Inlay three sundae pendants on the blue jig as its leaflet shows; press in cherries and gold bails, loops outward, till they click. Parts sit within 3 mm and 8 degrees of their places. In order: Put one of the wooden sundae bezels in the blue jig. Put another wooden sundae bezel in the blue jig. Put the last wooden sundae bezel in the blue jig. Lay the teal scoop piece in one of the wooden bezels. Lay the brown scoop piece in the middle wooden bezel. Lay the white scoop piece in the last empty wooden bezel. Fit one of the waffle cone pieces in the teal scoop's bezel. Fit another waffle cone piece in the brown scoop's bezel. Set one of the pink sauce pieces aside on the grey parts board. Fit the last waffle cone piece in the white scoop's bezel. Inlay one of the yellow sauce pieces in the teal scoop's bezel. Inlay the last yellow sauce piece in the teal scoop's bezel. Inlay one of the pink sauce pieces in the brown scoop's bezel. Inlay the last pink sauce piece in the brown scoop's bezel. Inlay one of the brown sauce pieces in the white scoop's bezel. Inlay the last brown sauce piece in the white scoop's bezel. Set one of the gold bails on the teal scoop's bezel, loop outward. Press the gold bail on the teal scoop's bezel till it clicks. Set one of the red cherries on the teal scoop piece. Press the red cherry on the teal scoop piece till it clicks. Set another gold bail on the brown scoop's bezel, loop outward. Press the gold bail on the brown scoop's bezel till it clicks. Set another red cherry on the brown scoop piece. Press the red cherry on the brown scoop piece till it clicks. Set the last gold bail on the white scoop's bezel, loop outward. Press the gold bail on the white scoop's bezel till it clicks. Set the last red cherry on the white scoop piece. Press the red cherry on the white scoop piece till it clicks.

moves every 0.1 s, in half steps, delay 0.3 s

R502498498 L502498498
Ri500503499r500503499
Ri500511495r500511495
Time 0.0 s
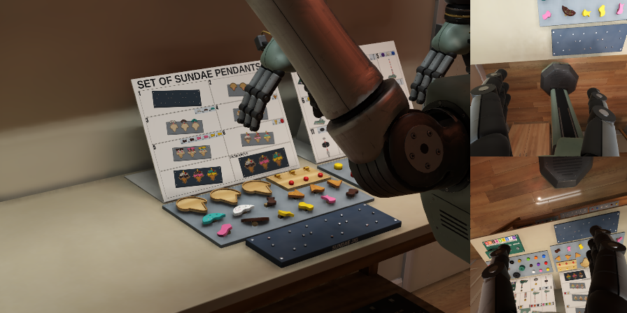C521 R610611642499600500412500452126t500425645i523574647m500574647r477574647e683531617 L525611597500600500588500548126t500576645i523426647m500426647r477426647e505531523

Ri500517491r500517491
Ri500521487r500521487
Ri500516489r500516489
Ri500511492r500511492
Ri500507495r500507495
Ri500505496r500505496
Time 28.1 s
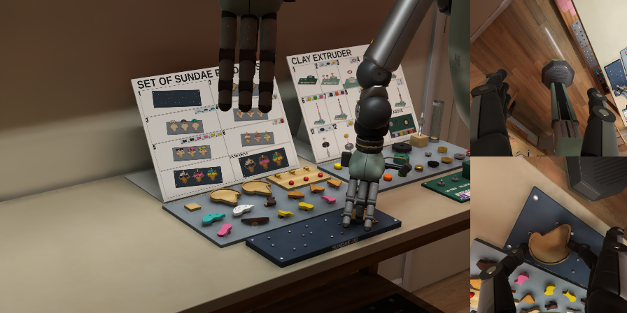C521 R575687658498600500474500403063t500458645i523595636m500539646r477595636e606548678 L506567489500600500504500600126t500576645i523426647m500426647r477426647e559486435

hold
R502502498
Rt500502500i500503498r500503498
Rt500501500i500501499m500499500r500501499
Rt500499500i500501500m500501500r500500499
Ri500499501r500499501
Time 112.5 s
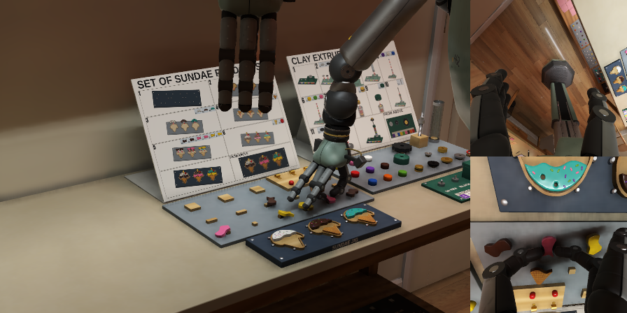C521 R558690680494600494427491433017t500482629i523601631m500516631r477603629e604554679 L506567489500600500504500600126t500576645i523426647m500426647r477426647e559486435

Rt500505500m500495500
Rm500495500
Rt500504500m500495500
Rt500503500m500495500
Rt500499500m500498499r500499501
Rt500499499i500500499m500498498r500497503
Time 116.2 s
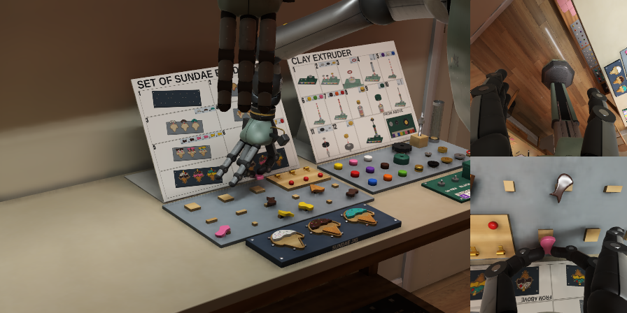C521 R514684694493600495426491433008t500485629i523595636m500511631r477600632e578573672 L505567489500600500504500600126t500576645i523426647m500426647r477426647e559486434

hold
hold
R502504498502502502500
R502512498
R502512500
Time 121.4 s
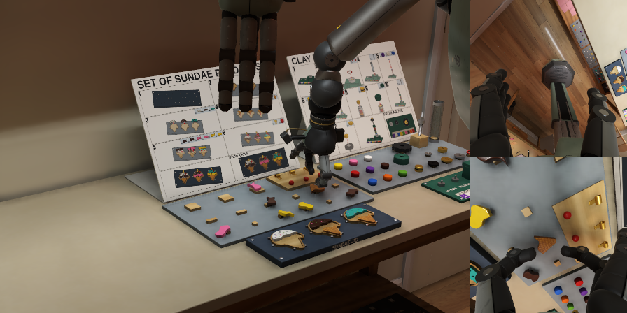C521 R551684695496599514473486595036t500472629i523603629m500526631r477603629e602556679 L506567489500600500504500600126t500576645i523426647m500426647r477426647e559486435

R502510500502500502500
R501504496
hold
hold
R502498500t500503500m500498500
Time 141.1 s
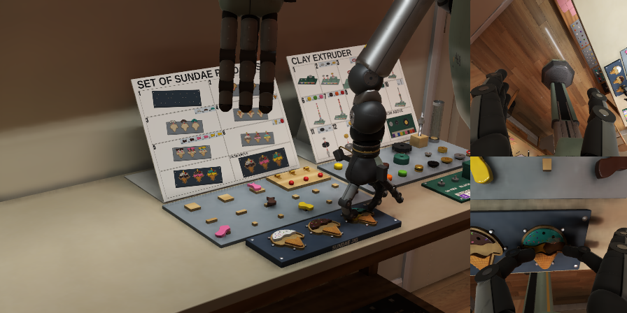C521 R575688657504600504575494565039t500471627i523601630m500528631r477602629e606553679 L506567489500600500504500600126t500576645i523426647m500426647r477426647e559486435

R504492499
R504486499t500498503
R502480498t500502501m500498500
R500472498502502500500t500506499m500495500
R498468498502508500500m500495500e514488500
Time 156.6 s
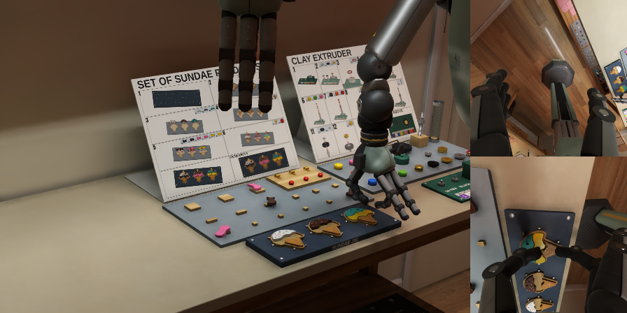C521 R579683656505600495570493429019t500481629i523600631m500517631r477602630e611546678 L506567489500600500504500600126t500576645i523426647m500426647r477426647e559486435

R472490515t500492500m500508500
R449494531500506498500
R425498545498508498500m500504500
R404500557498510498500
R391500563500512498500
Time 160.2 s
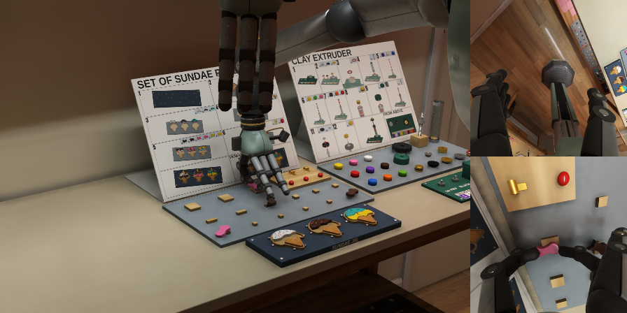C521 R516690693507599488552486416027t500477629i523600632m500522631r477602630e562580663 L506567489500600500504500600126t500576645i523426647m500426647r477426647e559486434

Rt500501500i500501499r500497502
hold
Rr500499501
hold
R504492497
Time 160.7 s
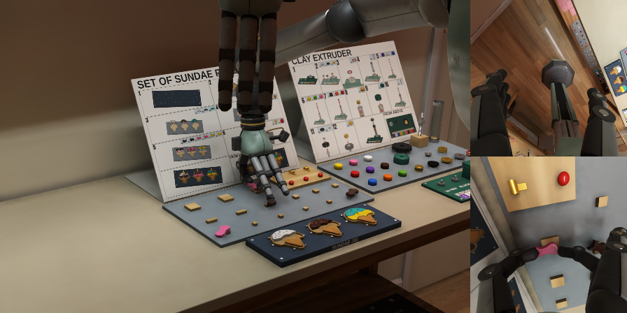C521 R516690693507599488552486416027t500476629i523597634m500521630r477598633e562580663 L506567489500600500504500600126t500576645i523426647m500426647r477426647e559486434

R504486497
R502478498
R502474498
R502472498
R502476498
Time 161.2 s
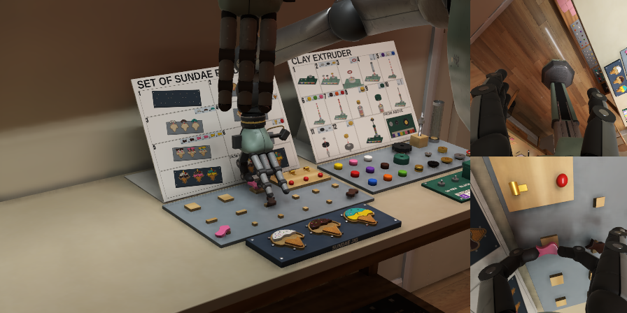C521 R516688692507599488552486416027t500476629i523597634m500521630r477597634e563578664 L506567489500600500504500600126t500576645i523426647m500426647r477426647e559486434

R504484497
hold
hold
hold
R502492498
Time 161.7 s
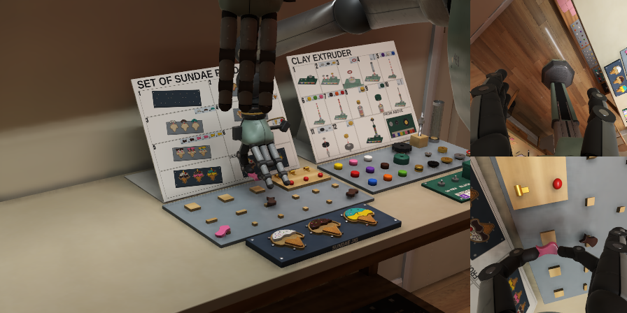C521 R516683693507599488552486416027t500476629i523597634m500521630r477597634e565576666 L506567489500600500504500600126t500576645i523426647m500426647r477426647e559486434

R503488495500502500500
R508486486500508500500
R518488475500518500500
R533494454500534502500
R543496432501548504500
R552496416501560504500
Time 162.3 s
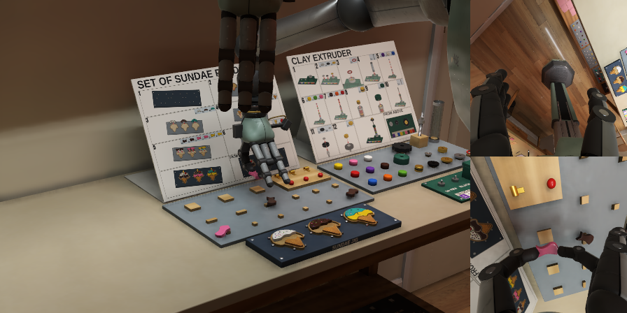C521 R517681690507599488546486412027t500476629i523597634m500521630r477597634e570574669 L505567489500600500504500600126t500576645i523426647m500426647r477426647e559486434

R557496405501568504500
R563496394501574504500
R564496389501576506500
R566498389501578506500
R566498389503580504500
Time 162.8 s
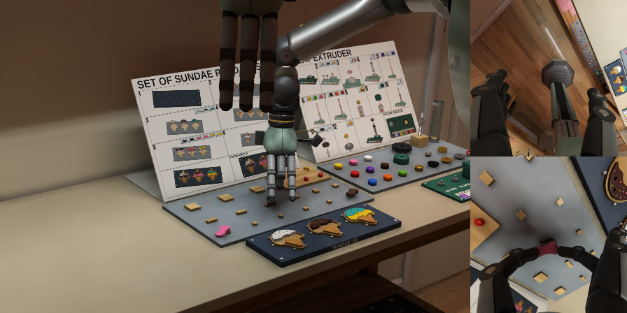C521 R531681668496599489492489401027t500476629i523597634m500521630r477597634e593564677 L506567489500600500504500600126t500576645i523426647m500426647r477426647e559486434

R556502403502570502500
R547508419500558502500
R535514441500540502500
R519518466500522500500
R509520482500512500500
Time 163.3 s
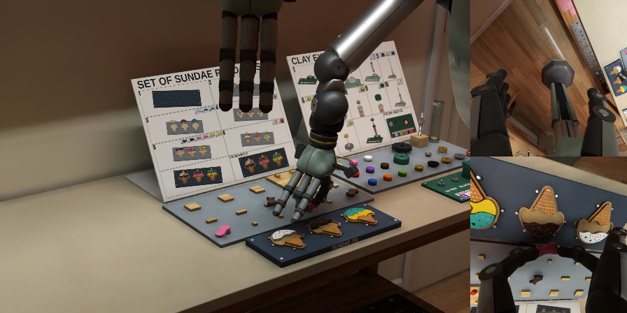C521 R546682642487599498432490427027t500476629i523597634m500521630r477597634e600559678 L506567489500600500504500600126t500576645i523426647m500426647r477426647e559486435

R503516495
R504510499m500499500
hold
R502498498
Rt500501499
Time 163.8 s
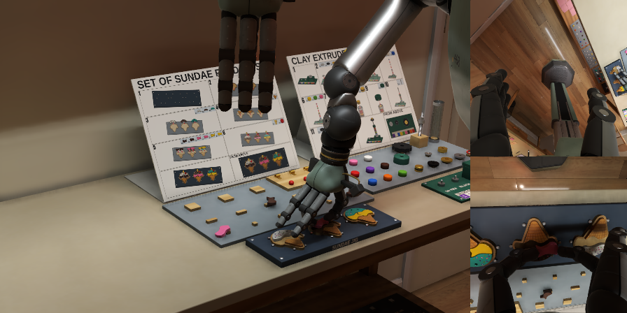C521 R549687637487599500424489435027t500476629i523597634m500521630r477597634e598563678 L506567489500600500504500600126t500576645i523426647m500426647r477426647e559486435

hold
hold
R502500498497494492500m500498500
R500504500493490485500
R500504500496494489500
R502504500t500501500
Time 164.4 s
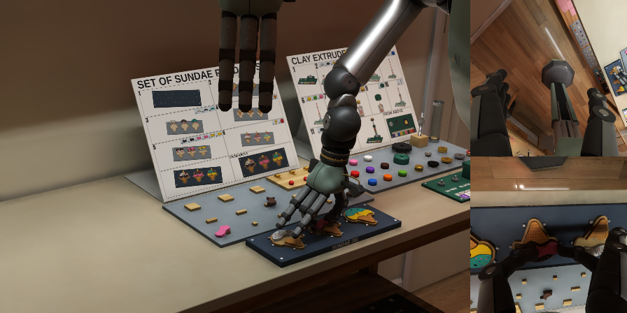C521 R549687637487599499425490435027t500476628i523597634m500521630r477597634e598564678 L506567489500600500504500600126t500576645i523426647m500426647r477426647e559486435

R502506498
R502506498m500498499
hold
hold
hold
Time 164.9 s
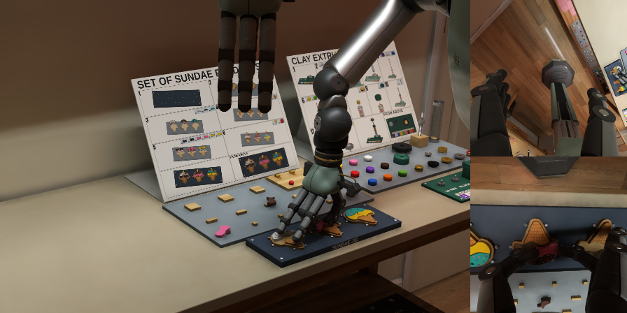C521 R549689637494600496427493432026t500477628i523597634m500521631r477597634e596566677 L506567489500600500504500600126t500576645i523426647m500426647r477426647e559486435

R502498500
Ri500502499
R504498499500502500500t500501500i500501499m500499500
Rt500499500i500499500m500501500
Ri500499500
Rt500498500i500498502m500501500
Rt500498500m500503500r500501499
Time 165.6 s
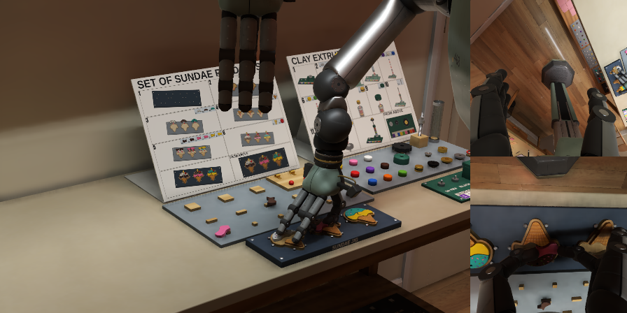C521 R549689638494600496426493433026t500477628i523597634m500521631r477597634e596566677 L506567489500600500504500600126t500576645i523426647m500426647r477426647e559486435

Rt500495500i500502498m500506500r500503498
Ri500505496r500504497
Ri500504496r500504497
Ri500506494r500502498
Ri500504496
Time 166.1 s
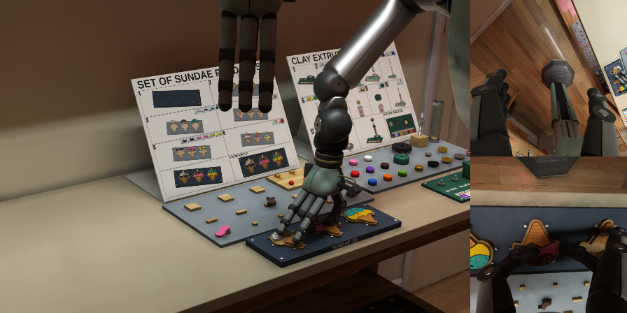C521 R549689638494600496426493433032t500474628i523597635m500524631r477598633e596566677 L506567489500600500504500600126t500576645i523426647m500426647r477426647e559486435

Rt500499501r500502498
R500496498
R497486494i500506494
R492478491
R482484481
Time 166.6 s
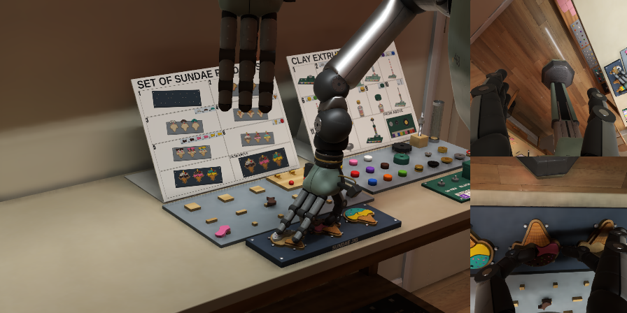C521 R549689637494600496426493433039t500470629i523598633m500527631r477600631e596566677 L506567489500600500504500600126t500576645i523426647m500426647r477426647e559486435

R475494474498500498500i500504496
R482504481
R492510491
R502510498
R504508499e487502496
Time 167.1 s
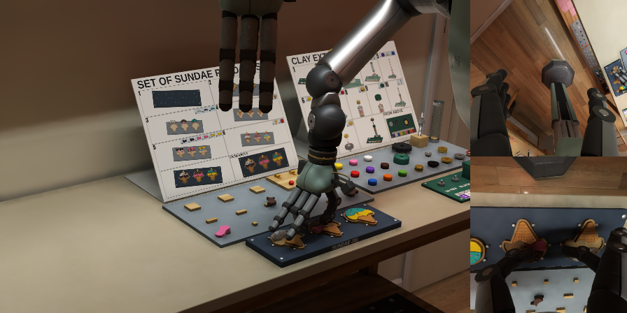C521 R544687633495600495426493433039t500470629i523599633m500527631r477601631e593569676 L506567489500600500504500600126t500576645i523426647m500426647r477426647e559486435

R502506500i500504496e492500499
hold
hold
hold
Ri500504496
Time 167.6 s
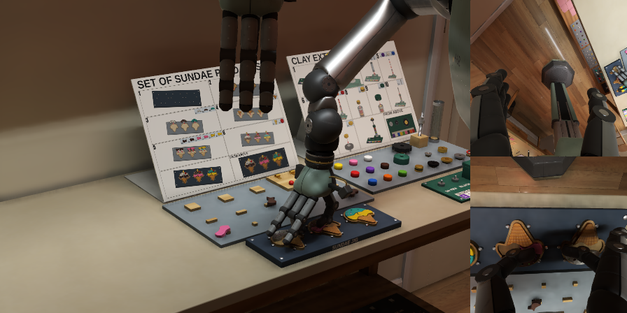C521 R544688633495600495426493433038t500471628i523598633m500527631r477601631e591569676 L506567489500600500504500600126t500576645i523426647m500426647r477426647e559486435

R504498497t500498502
R504494497
R502488500t500498502
R502480500i500506494
R500474498t500504500i500505496m500496500r500502498
R497470496500494500500t500506499m500494499
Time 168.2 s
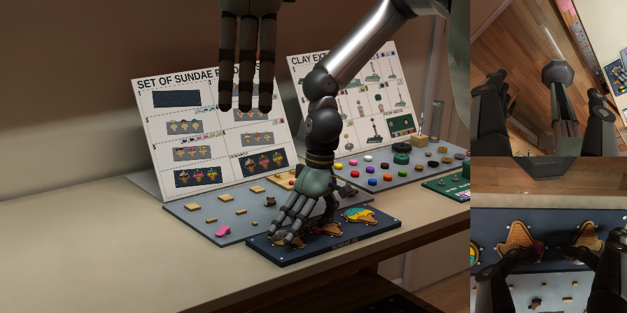C521 R544687633495600495426493433039t500470629i523598633m500527631r477601631e592569676 L506567489500600500504500600126t500576645i523426647m500426647r477426647e559486435

R487472498500482498500t500506499
R471482499496464499500m500495499
R455494500493442497500t500503500m500496500
R439498500493424493500
R429498498494412491500t500503500
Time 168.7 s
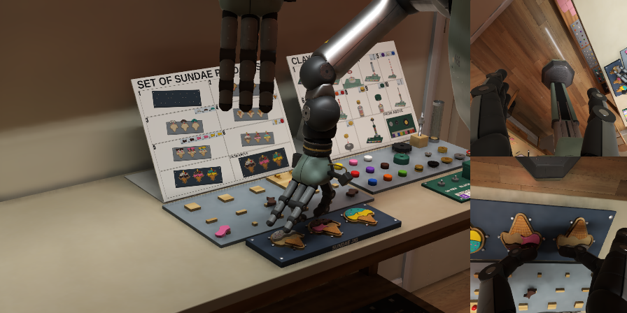C521 R541681633496600493437492423029t500475629i523602629m500522630r477600631e591567677 L506567489500600500504500600126t500576645i523426647m500426647r477426647e559486435

R426498496496408490500t500501499
R424498497496406489500t500500499i500499501m500498499r500501499e397536455
R426498495498406488500t500501499i500500499m500499500r500502498e383516445
R430498494500406490500i500499500e378488440
R428498494502406489500i500499501m500499500r500502499e370466427
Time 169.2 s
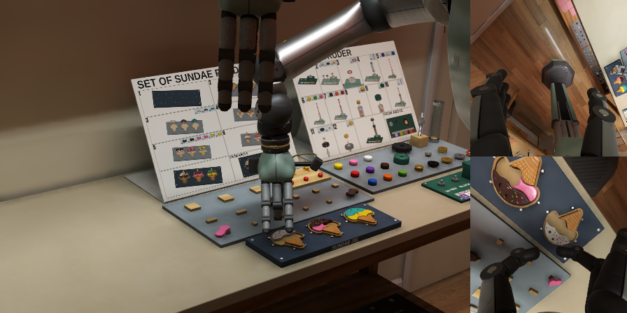C521 R522681633513599491512489401023t500477629i523603629m500518630r477600631e571577669 L506567489500600500504500600126t500576645i523426647m500426647r477426647e559486435

R432498495507412491500i500502498m500500501r500503497e381454421
R437498497507416493500t500502500i500503497m500501500e397456418
R451502500507432493500i500504497e427478429
R467508500505454495500
R484514499504474497500
